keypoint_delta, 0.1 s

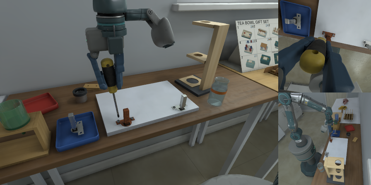R -63 209 379, 0 100 0, 95 0 31, 27. Base. Camera 378, 0 53 85, 100 -1 0

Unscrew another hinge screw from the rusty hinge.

R503499503506500518494500480 B500500500
